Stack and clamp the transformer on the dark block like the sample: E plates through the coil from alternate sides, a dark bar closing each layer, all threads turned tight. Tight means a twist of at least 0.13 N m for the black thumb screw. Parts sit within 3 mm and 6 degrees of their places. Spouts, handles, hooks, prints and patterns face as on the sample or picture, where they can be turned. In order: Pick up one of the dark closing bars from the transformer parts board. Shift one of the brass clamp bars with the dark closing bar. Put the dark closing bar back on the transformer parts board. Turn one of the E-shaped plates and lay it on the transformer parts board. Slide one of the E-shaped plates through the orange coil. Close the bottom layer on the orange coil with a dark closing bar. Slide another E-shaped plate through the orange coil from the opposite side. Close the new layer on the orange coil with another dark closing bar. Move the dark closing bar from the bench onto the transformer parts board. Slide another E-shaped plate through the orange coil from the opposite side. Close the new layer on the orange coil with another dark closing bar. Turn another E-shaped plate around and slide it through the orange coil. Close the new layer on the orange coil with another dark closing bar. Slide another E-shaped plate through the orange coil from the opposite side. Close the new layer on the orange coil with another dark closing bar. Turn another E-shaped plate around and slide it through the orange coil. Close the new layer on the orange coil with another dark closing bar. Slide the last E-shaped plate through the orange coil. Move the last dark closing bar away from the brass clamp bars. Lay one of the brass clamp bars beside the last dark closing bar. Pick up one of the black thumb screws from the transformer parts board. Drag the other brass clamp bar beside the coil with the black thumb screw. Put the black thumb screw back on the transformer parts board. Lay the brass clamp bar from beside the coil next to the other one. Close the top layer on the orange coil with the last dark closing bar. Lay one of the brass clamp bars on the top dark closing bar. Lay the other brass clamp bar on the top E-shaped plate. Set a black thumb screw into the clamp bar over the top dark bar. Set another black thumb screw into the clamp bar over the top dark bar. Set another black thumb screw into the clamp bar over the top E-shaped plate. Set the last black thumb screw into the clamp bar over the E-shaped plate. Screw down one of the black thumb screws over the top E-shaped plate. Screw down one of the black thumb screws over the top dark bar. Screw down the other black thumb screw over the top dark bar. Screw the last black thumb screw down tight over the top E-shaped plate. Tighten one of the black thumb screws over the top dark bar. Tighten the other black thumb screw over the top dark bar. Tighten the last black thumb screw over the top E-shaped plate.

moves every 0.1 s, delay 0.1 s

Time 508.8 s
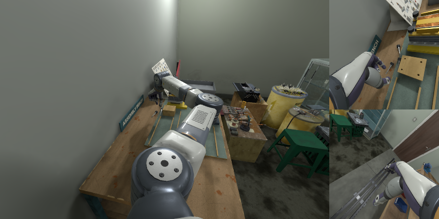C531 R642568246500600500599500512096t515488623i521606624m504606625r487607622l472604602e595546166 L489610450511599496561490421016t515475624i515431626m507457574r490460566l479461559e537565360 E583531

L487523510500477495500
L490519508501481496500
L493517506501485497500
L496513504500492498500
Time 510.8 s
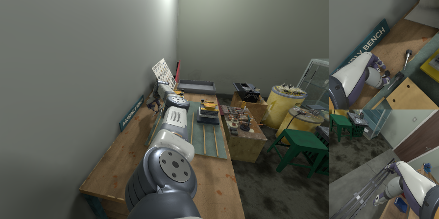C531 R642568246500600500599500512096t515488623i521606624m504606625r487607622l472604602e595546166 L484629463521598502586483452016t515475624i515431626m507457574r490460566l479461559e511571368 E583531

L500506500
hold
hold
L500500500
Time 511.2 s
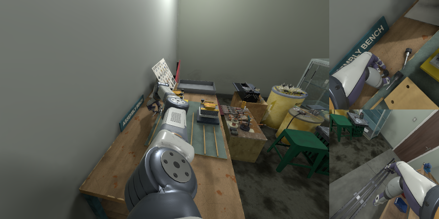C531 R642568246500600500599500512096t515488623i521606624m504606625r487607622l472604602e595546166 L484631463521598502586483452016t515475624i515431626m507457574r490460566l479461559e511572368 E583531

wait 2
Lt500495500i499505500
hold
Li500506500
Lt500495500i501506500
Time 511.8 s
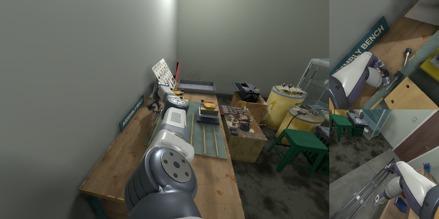C531 R642568246500600500599500512096t515488623i521606624m504606625r487607622l472604602e595546166 L484631463521598502586483452012t515473624i515434626m507457574r490460566l479461559e510572368 E583531

Li501506500
Lt500496500i501506500
L500501500t500498499i500503499
Lt501494498i501506498m500500499r500499499l500499499
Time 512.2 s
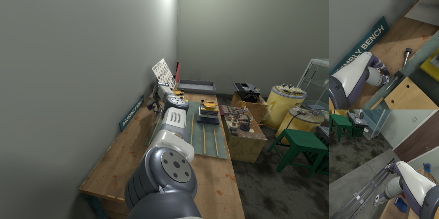C531 R642568246500600500599500512096t515488623i521606624m504606625r487607622l472604602e595546166 L484631463521598502586483452007t515470625i516439626m507457574r490460566l479461559e510572368 E583531

Lt501493498m500500497r500500497l501500497
Li501506498
Lm500500497r500500497l501500497
Lm500500497r500500497
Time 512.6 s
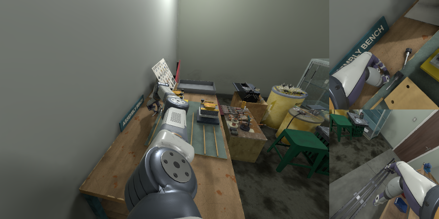C531 R642568246500600500599500512096t515488623i521606624m504606625r487607622l472604602e595546166 L484631463521598502586483452006t515470624i516440626m507457572r490460563l479461557e510572368 E583531

Lm500500497l500499498
hold
Lm500500497r500499498l500499499
hold
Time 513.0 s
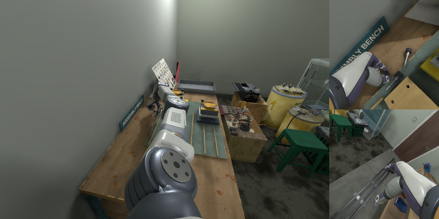C531 R642568246500600500599500512096t515488623i521606624m504606625r487607622l472604602e595546166 L484631463521598502586483452006t515470624i516440625m507456568r490460560l479460555e510572368 E583531

hold
hold
L501497500
L501493500
L500488500
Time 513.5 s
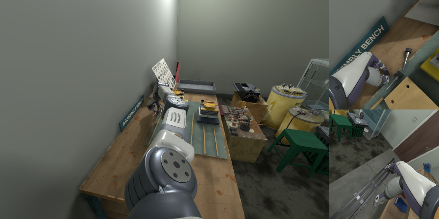C531 R642568246500600500599500512096t515488623i521606624m504606625r487607622l472604602e595546166 L485631463521598502586483452006t515470624i516440625m507456566r490459559l479460554e511572368 E583531

L499484500
L500484500
L500486500
L500491500
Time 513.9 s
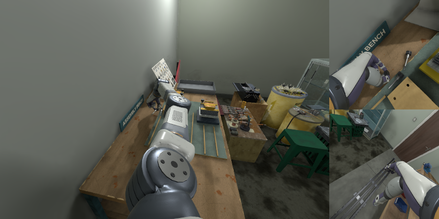C531 R642568246500600500599500512096t515488623i521606624m504606625r487607622l472604602e595546166 L484625463521598502586483452006t515470624i516440625m507456566r490459559l479460554e512570368 E583531

hold
hold
hold
L500491500501502499500
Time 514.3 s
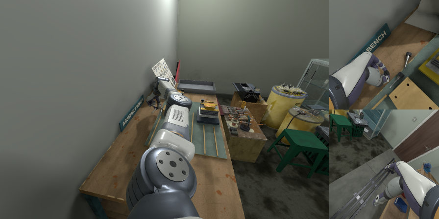C531 R642568246500600500599500512096t515488623i521606624m504606625r487607622l472604602e595546166 L485623463521598502586483452006t515470624i516440625m507456566r490459559l479460554e513569368 E583531

L500479500503506499500e515489499
L500466499505511499500
L502458498507516498500
L506450498509520497500
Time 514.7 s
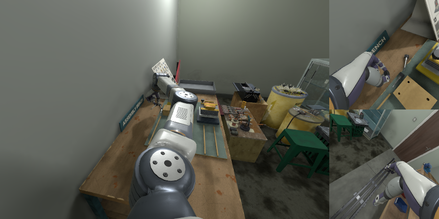C531 R642568246500600500599500512096t515488623i521606624m504606625r487607622l472604602e595546166 L485613463523597505580484442006t515470624i516440625m507456566r490459559l479460554e518565367 E583531

L515450498510523496500
L532464496510524495500
L549481494509524494500
L558495494508524494500e531487485
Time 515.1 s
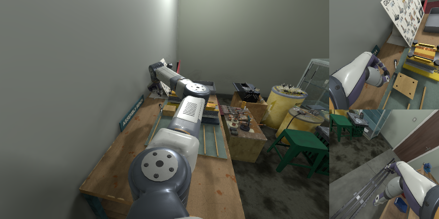C531 R642568246500600500599500512096t515488623i521606624m504606625r487607622l472604602e595546166 L494595462531595509556490418006t515470624i516440625m507456566r490459559l479460554e528556365 E583531

L560500494508524493500
L557501494507524492500
L554503494506523492500
L547510496505521492500
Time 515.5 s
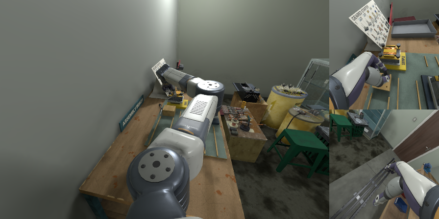C531 R642569246500600500599500512096t515488623i521606624m504606625r487607622l472604602e595546166 L519595459543590507524495403006t515470624i516440625m507456566r490459559l479460554e538552359 E583531

L540520497504519492500
L523529498503517493500
L510535500502515493500
L501533501502513494500
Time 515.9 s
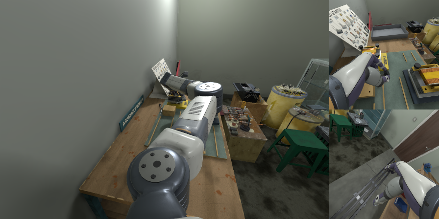C531 R642569246500600500599500512096t515488623i521606624m504606625r487607622l472604602e595546166 L533604457553585498497500400006t515470624i516440625m507456566r490459559l479460554e538553360 E583531

L498529501502511495500e474510513
L498523500501509496500
L498518501500507497500
L497512501
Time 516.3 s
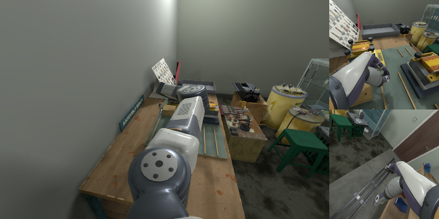C531 R642568246500600500599500512096t515488623i521606624m504606625r487607622l472604602e595546166 L534615457559581491482502402006t515470624i516440625m507456566r490459559l479460554e528558364 E583531

L496508501
L496500501501500504500
L494493501503500509500
L494488501503500513500
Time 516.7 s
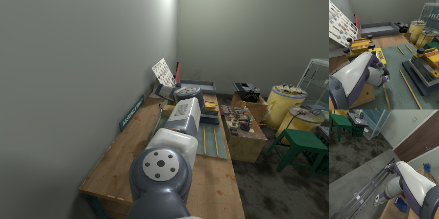C531 R642568246500600500599500512096t515488623i521606624m504606625r487607622l472604602e595546166 L532617458556583491480503402006t515470624i516440625m507456566r490459559l479460554e525560365 E583531

L494487501503500516500
L493486501504500519500
L491487502505500520500
L490488502505500520500
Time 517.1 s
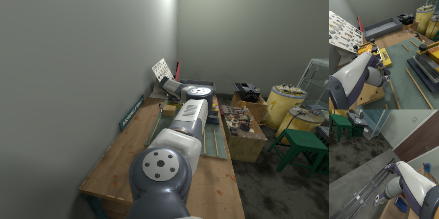C531 R642568246500600500599500512096t515488623i521606624m504606625r487607622l472604602e595546166 L528612459534594496479503402006t515469624i516441625m507456566r490459559l479460554e532559363 E583531

L489491502505500521500t500495499i500504499m500500501r499499500
L491494503504500519500
L491496502503500517500r500499501
L493498502503500513500m500500501r500500501
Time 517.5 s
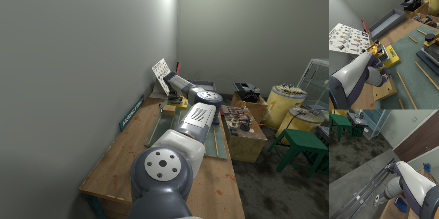C531 R642568246500600500599500512096t515488623i521606624m504606625r487607622l472604602e595546166 L523608460507600502478503402004t515468624i516441625m507456567r490459559l479460554e538562360 E583531

L495500501502500508500i500503500
L498501500501500504500i500502500
L499500500t499499501i500502501m499500507r500501506l500501505
Li500503501
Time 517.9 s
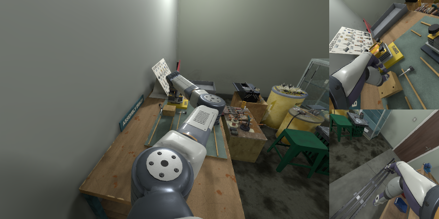C531 R642568246500600500599500512096t515488623i521606624m504606625r487607622l472604602e595546166 L520608460496600505478503403000t515465623i516446625m507456568r490459560l479460555e540564358 E583531

Lt500497501l500501504
Lt500496500i500504499
Lt500495500
Lt500495500i500501500
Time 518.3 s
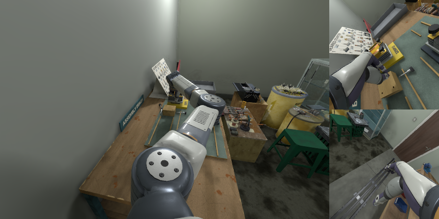C531 R642568246500600500599500512096t515488623i521606624m504606625r487607622l472604602e595546166 L520608460496600505478503403000t515462624i517449626m506456574r490460566l479461559e540564358 E583531

Lt500497500
L503498498500500501500t500502500i499497501
L508498496501500503500t500510500i499490500
L516508492501499506500t500514499i498483500
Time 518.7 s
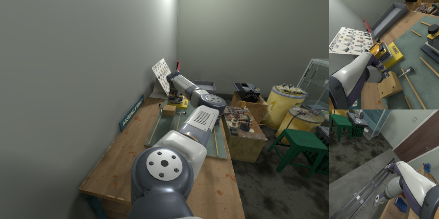C531 R642568246500600500599500512096t515488623i521606624m504606625r487607622l472604602e595546166 L521608460495600505478503403000t515461625i516446626m506456574r490460566l479461559e541564358 E583531

L522519489502498508500t500512500
L524525489502498509500i499492499
L523525489501499509500t500503500i500498499
L518521491501499507500
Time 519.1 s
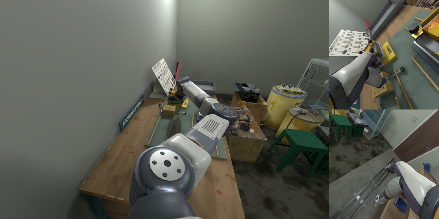C531 R642568246500600500599500512096t515488623i521606624m504606625r487607622l472604602e595546166 L529615456484598507480504402015t515474625i515432626m506456574r490460566l479461559e549571351 E583531

L514518493501499505500
L508514496501499503500
L504510498500500502500
L501506499
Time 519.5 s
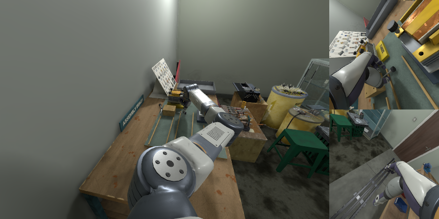C531 R642568246500600500599500512096t515488623i521606624m504606625r487607622l472604602e595546166 L534622453477597508481504402016t515475624i515432625m506456574r490460566l479461559e553577346 E583531

L500503500
hold
hold
hold
L506502504
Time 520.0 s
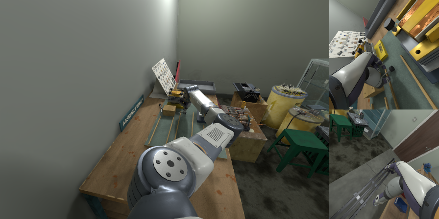C531 R642568246500600500599500512096t515488623i521606624m504606625r487607622l472604602e595546166 L534623453477597508480503402016t515475624i515432625m506456574r490460566l479461559e553578346 E583531

L511504507
L510506506
L505507503
L501507501
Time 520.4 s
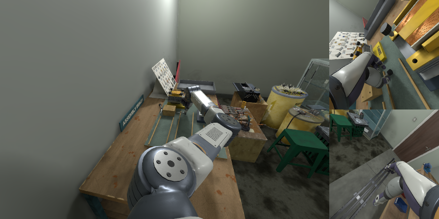C531 R642568246500600500599500512096t515488623i521606624m504606625r487607622l472604602e595546166 L538625455476597508480503402016t515475624i515432625m506456574r490460566l479461559e552579347 E583531

L500507500
L500508500
L500508500
L500505500
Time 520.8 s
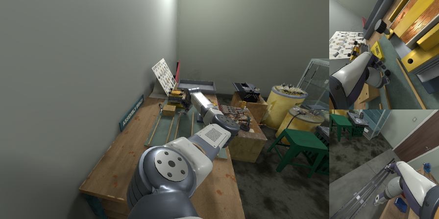C531 R642568246500600500599500512096t515488623i521606624m504606625r487607622l472604602e595546166 L538628455477597508480503402016t515475624i515432625m506456574r490460566l479461559e551580347 E583531

L500503500
L500501500
hold
hold
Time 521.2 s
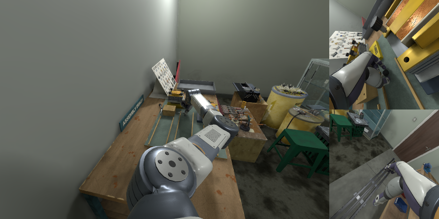C531 R642568246500600500599500512096t515488623i521606624m504606625r487607622l472604602e595546166 L538630455477597508480503402016t515475624i515432625m506456574r490460566l479461559e551581347 E583531

Lt500494500i500504500
hold
Li500504500
Lt500496500i500504500
Lt500496500i500504500
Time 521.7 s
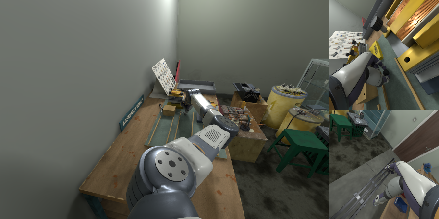C531 R642568246500600500599500512096t515488623i521606624m504606625r487607622l472604602e595546166 L538630455477597508480503402009t515469624i515435625m506456574r490460566l479461559e551581347 E583531

Lt500496500i500505500
Lt500497499i500503499m500500499r500500499
Lt501495498i501505498m500500497r500500497l500500498
Ll501500497
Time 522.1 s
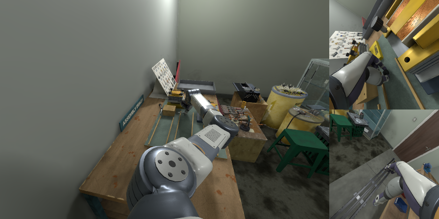C531 R642568246500600500599500512096t515488623i521606624m504606625r487607622l472604602e595546166 L538629455477597508480503402006t515468625i515437626m506456574r490460566l479461559e551581347 E583531

Lt501492498i501507498m500500497r500500497
Li501507499m500500497r500500497l501499497
hold
Lm500500497r500499498
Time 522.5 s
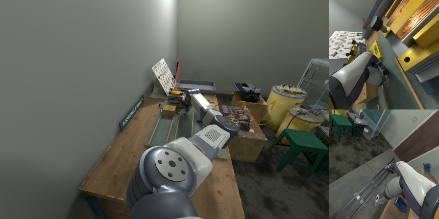C531 R642568246500600500599500512096t515488623i521606624m504606625r487607622l472604602e595546166 L538630455477597508480503402006t515467624i516437625m506456571r490460562l479461556e551581347 E583531

L500498500m500500497r500499498l500499498e502495500
L500495500
L500490500
L500486500
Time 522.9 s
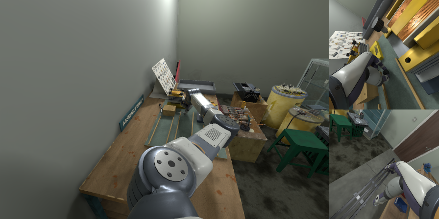C531 R642568246500600500599500512096t515488623i521606624m504606625r487607622l472604602e595546166 L538629455477597508480503402006t515467624i516437626m506456567r490459560l479459554e551580347 E583531

L500484500
L500484500
L500488500
L500494500
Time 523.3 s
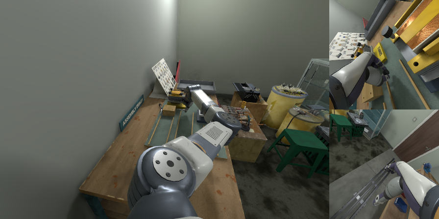C531 R642568246500600500599500512096t515488623i521606624m504606625r487607622l472604602e595546166 L538622455477597508480503402006t515467624i516437626m506456567r490459559l479459553e552577347 E583531

hold
hold
hold
L499495500500500496500
L498491500499500491500
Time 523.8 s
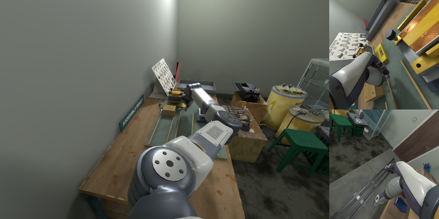C531 R642568246500600500599500512096t515488623i521606624m504606625r487607622l472604602e595546166 L538621455477597508480503402006t515467624i516437626m506456567r490459559l479459553e552576347 E583531

L495490499497501484500
L492492498495501479500
L490494499495501477500
L490496499495501478500
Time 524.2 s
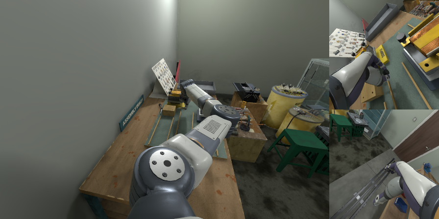C531 R642568246500600500599500512096t515488623i521606624m504606625r487607622l472604602e595546166 L537617455497600504480503402006t515467624i516437626m506456567r490459559l479459553e550570351 E583531

L491497498496501480500e483484514
L493498498497501482500e484484512
L494499498497501485500e485489510
L494500499497501488500
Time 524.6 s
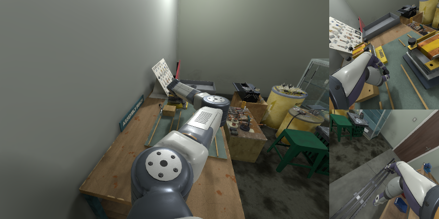C531 R642569246500600500599500512096t515488623i521606624m504606625r487607622l472604602e595546166 L534617454526596498480504402006t515467624i516437626m506456567r490459559l479459553e544563356 E583531

L494503500
L494505501
L494500501501500503500
L494493501501500506500
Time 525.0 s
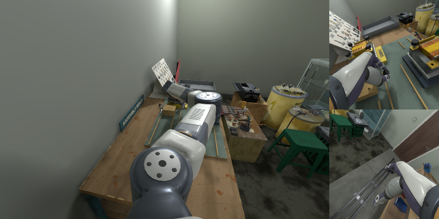C531 R642568246500600500599500512096t515488623i521606624m504606625r487607622l472604602e595546166 L532617454536593495479503402006t515467624i516437626m506456567r490459559l479459553e539562359 E583531

L494489501502500508500
L493488501502500510500
L491488502502500511500
L489488503503500512500
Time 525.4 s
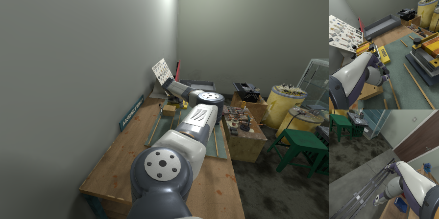C531 R642568246500600500599500512096t515488623i521606624m504606625r487607622l472604602e595546166 L529613454526596498479503402006t515467624i516437626m506456567r490459559l479459553e541562358 E583531

L488489503503500513500
L489491502503500513500
L489494502503500512500
L489497503502500511500
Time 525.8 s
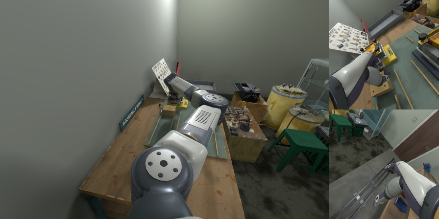C531 R642568246500600500599500512096t515488623i521606624m504606625r487607622l472604602e595546166 L524609456509600502478503402006t515467624i516437626m506456567r490459559l479459553e543564357 E583531

L491498502502500508500
L494499501501500505500
hold
hold
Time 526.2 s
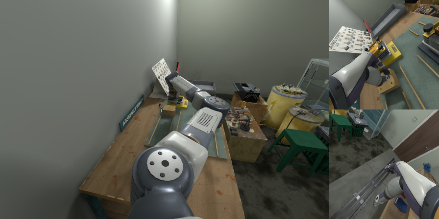C531 R642568246500600500599500512096t515488623i521606624m504606625r487607622l472604602e595546166 L520608456496600504478504403006t515467624i516437626m506456567r490459559l479459553e544566356 E583531

hold
L505493498500499500500t500490497i501512496m500500499r500499499
L510484496500498500500t501486496i502515495m500499498l500500499
L514472494500497500500m500500497r499499498l500499498e512487493
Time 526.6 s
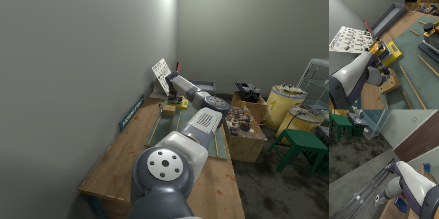C531 R642568246500600500599500512096t515488623i521606624m504606625r487607622l472604602e595546166 L520607456496600504478503402006t515467624i516437626m506456567r490459559l479459553e544565356 E583531

L515464492500496499500m500499497r499499498e513483492
L521460490500495499500e516482489
L528463489500494499500
L539475491500494499500
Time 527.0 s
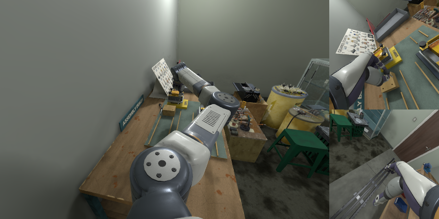C531 R642568246500600500599500512096t515488623i521606624m504606625r487607622l472604602e595546166 L527593453497600504484504401006t515467624i515438625m506455563r490458557l478458551e550559352 E583531

L548488493500494499500
L552497495500494499500
L553500496500494499500
L551501495500494499500
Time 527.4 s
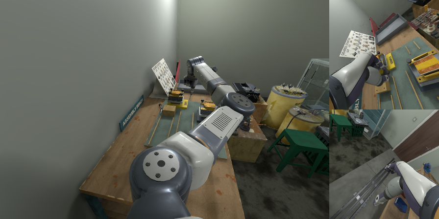C531 R642568246500600500599500512096t515488623i521606624m504606625r487607622l472604602e595546166 L545586450498600504493504400006t515467624i515438625m506455563r490457557l478458551e557559346 E583531

L551500495500494499500
L551500495500494499500
L549500497500494499500
L543500500500495499500
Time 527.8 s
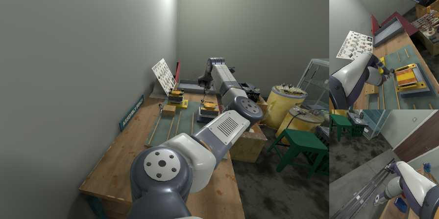C531 R642568246500600500599500512096t515488623i521606624m504606625r487607622l472604602e595546166 L567586448498600504502504400006t515467624i515438625m506455563r490457557l478458551e561560342 E583531

L537500503500496499500
L528503506500497499500
L519507507500498499500
L510509505
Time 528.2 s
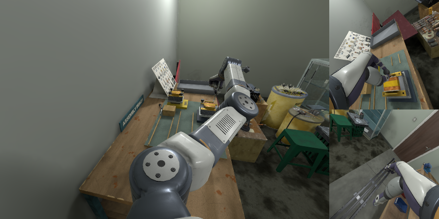C531 R642568246500600500599500512096t515488623i521606624m504606625r487607622l472604602e595546166 L583587448499600504508504400006t515467624i515438625m506455563r490457557l478458551e557557346 E583531

L504508502
L501506500
L500503500
hold
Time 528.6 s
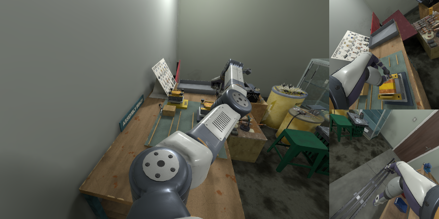C531 R642568246500600500599500512096t515488623i521606624m504606625r487607622l472604602e595546166 L586590450499600504509504400006t515467624i515438625m506455563r490457557l478458551e554557349 E583531

hold
hold
hold
L498501501501499491500
L496503501502499483500e517510484
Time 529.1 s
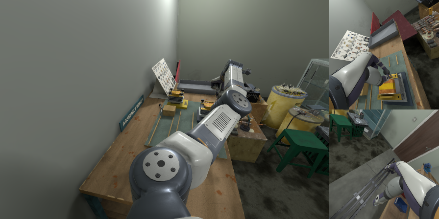C531 R642568246500600500599500512096t515488623i521606624m504606625r487607622l472604602e595546166 L586591450501600504509504400006t515467624i515438625m506455563r490457557l478458551e554557349 E583531

L496504500502500487500e514507487
Le506501494
L500501500
hold
